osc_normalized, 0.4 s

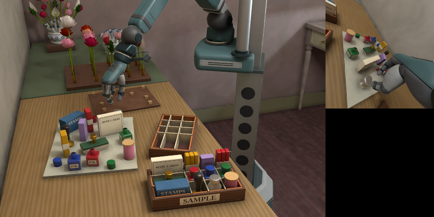R 353 591 107, 0 0 -100, 47 89 0, 11, tips 16 28 123, 16 64 124, 6 44 73. Base. Camera -133 1672 637, 25 -86 -44, -96 -26 -2

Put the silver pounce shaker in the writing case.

[0.005, -0.003, -0.011, -0.002, -0.001, -0.010, 0.55, 0.000, 0.000, 0.000, 0.000, 0.000, 0.000, 0.000, 0.000, 0.000, 0.000, 0.000, 0.000]
